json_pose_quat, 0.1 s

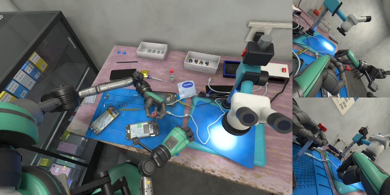R 514 85 49, 61 10 -79, 76 24 61, 0, tips 13 39 123, 21 48 125, 4 50 125, -12 51 122, -28 53 109. L 433 182 83, -58 -80 -16, -81 59 1, 0, tips 19 -37 106, 19 -54 108, 6 -46 62, -10 -43 56, -22 -42 51. Camera 362 -77 694, 13 52 -84, 88 -45 -15
{"right": {"position": [0.514, 0.085, 0.049], "rotation": [0.224, 0.570, 0.755, 0.235], "gripper": 0.000, "thumb": [0.013, 0.039, 0.123], "index": [0.021, 0.048, 0.125], "middle": [0.004, 0.050, 0.125], "ring": [-0.012, 0.051, 0.122], "little": [-0.028, 0.053, 0.109]}, "left": {"position": [0.433, 0.182, 0.083], "rotation": [0.580, 0.350, -0.676, 0.290], "gripper": 0.000, "thumb": [0.019, -0.037, 0.106], "index": [0.019, -0.054, 0.108], "middle": [0.006, -0.046, 0.062], "ring": [-0.010, -0.043, 0.056], "little": [-0.022, -0.042, 0.051]}}

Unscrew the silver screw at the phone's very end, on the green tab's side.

{"right": {"position": [0.514, 0.085, 0.048], "thumb": [0.015, 0.042, 0.123], "index": [0.022, 0.050, 0.125]}, "left": {"position": [0.434, 0.182, 0.081], "rotation": [0.563, 0.394, -0.649, 0.328], "gripper": 0.001, "thumb": [0.020, -0.052, 0.098], "index": [0.022, -0.039, 0.097], "middle": [0.006, -0.045, 0.063], "ring": [-0.011, -0.043, 0.056]}}
